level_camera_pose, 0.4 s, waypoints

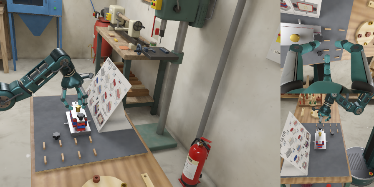R -210 567 944, 29 94 -16, -5 -15 -99, 49, tips 0 -33 152, 28 16 152, -28 16 152. Base. Camera 757, 6 44 89, 99 -14 0
R448642486529594484495485401049t500500500i500500500m500500500 B500500500

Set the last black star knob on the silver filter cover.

R446642484554584488543461419049i500499500
